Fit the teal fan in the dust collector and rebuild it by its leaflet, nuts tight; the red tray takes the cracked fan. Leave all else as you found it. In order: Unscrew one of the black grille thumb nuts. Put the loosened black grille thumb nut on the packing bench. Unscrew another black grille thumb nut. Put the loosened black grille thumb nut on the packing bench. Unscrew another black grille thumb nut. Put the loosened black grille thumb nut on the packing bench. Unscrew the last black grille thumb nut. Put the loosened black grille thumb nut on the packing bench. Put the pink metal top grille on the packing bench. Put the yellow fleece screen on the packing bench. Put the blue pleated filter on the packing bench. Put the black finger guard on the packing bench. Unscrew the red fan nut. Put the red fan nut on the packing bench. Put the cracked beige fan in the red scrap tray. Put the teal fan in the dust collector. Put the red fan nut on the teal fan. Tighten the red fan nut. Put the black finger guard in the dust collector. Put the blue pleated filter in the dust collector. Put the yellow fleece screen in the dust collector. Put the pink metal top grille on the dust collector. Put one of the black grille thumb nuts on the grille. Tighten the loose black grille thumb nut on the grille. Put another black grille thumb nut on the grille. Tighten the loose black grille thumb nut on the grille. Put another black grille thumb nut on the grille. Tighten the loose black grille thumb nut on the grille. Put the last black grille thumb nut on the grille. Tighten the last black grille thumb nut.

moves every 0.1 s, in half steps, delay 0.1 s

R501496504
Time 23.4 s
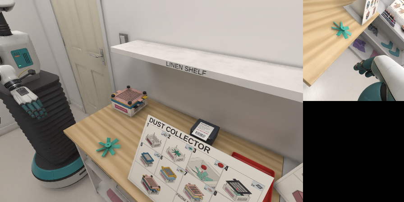C534 R354618407500600500587500451096t515488623i521606624m504606625r487607622l472604602e282628405

hold
Ri501500500r500489501l500498501
Ri502500500m501500500r500458494l502476507
R498498502m502500500r502436467l506446496
Rm502500500r503447447l507438468
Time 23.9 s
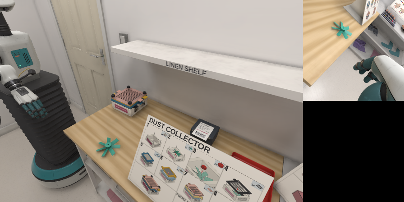C534 R355618407500600500587500451096t515488623i522605624m504606625r487579621l473591608e283628405

Ri501500500r502475452l504461454
Rl501488464
Rl501500483
Rt500501500i500499500m500499500r500500498l501500495
R509504489511508494500t500504501i500497501m500498500r500500498l501500496
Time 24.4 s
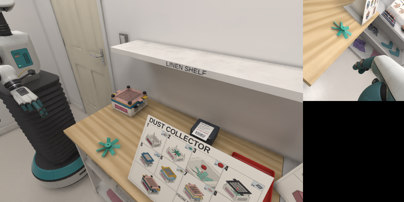C534 R354618407500600500587500451096t515488623i524605624m506606625r490540567l478539562e282628405

R522516467528520484500t500509503i500493502m500495501r500500497
R526526452547532478500t500503501i500498501m500496500r500501500
R524528450561540474500t500501500i500499500m500499500r500500501
R519518459567544471500t500503501i500499500m501500500r500500501
R514508470569546473500t500516502i500492501m500494500r500500498l500500498
